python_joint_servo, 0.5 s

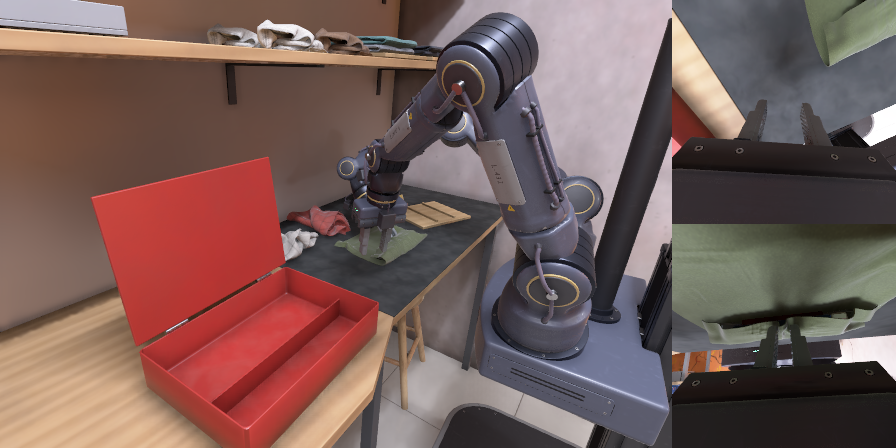R joints -9 66 3 55 -6 103 26, 476 -79 37, -68 7 -73, -10 -100 0, 15. L joints 9 21 28 115 -36 48 5, 418 135 93, 14 -10 -98, -58 -81 0, 40. Torso joints 441. Base. Camera 57 845 471, 51 -77 -38, -83 -56 2
right.servo_j([-0.157, 1.156, 0.057, 0.969, -0.106, 1.797, 0.455])
right.gripper.move(0.015)
left.servo_j([0.150, 0.374, 0.483, 2.011, -0.629, 0.831, 0.093])
left.gripper.move(0.040)
torso.move(0.441)
base.move(0.000, 0.000, 0.000)

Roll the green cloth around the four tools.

right.servo_j([-0.156, 1.168, 0.056, 0.940, -0.107, 1.814, 0.452])
right.gripper.move(0.026)
